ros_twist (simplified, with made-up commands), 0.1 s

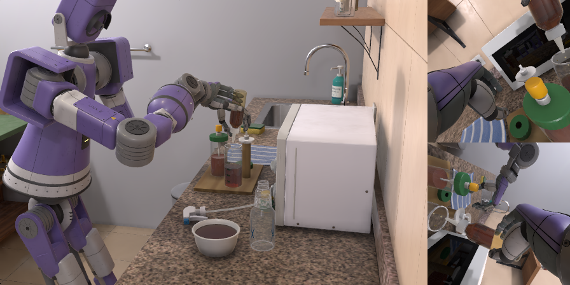R 484 158 277, 86 34 -39, -33 94 8, 31, tips 16 22 124, 22 68 125, 4 68 125, -12 67 121. L 455 319 154, 37 0 -93, -93 0 -37, 38, tips 15 -20 124, 21 -73 125, 4 -73 125, -12 -74 122. Base. Camera 763 -1443 646, -21 93 -29, 98 21 -1

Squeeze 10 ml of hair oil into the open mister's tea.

right_twist: {linear: {x: 0.000, y: 0.000, z: 0.000}, angular: {x: 0.00, y: 0.00, z: 0.00}}
right_gripper: {position: 0.017}
right_thumb: {thumb_x: 0.000, thumb_y: 0.000, thumb_z: 0.000}
right_index: {index_x: 0.000, index_y: 0.000, index_z: 0.000}
right_middle: {middle_x: 0.000, middle_y: 0.000, middle_z: 0.000}
right_ring: {ring_x: 0.000, ring_y: 0.000, ring_z: 0.000}
left_twist: {linear: {x: 0.000, y: 0.000, z: 0.000}, angular: {x: 0.00, y: 0.00, z: 0.00}}
left_gripper: {position: 0.038}
left_thumb: {thumb_x: 0.000, thumb_y: 0.000, thumb_z: 0.000}
left_index: {index_x: 0.000, index_y: 0.000, index_z: 0.000}
left_middle: {middle_x: 0.000, middle_y: 0.000, middle_z: 0.000}
left_ring: {ring_x: 0.000, ring_y: 0.000, ring_z: 0.000}
cmd_vel: {linear: {x: 0.000, y: 0.000}, angular: {z: 0.00}}
